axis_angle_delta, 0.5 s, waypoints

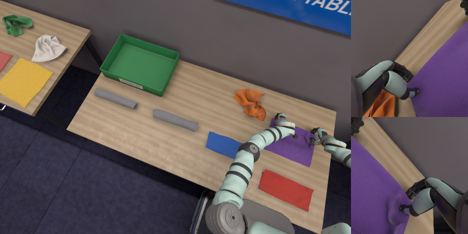R 668 -209 14, 5 0 -100, 100 0 5, 25, tips 13 21 104, 18 58 105, 3 59 105. L 674 3 14, 6 0 -100, -100 0 -6, 24, tips 12 -21 104, 18 -58 105, 3 -58 105. Base. Camera 102 427 1122, 32 13 -94, 37 -93 0

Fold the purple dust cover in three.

right position: -0.5 0.0 -0.3; rotation: 0.08 -0.14 -0.99 0.1; gripper: 1.0; thumb: 0.0 0.8 0.0; index: 0.0 -0.8 0.0; middle: 0.0 -0.8 0.0
left position: -0.5 0.0 -0.4; rotation: 0.42 -0.85 -0.31 0.1; gripper: 1.0; thumb: 0.1 -0.6 0.0; index: 0.0 0.8 0.0; middle: 0.0 1.0 0.0
base: 0.0 0.0 0.0
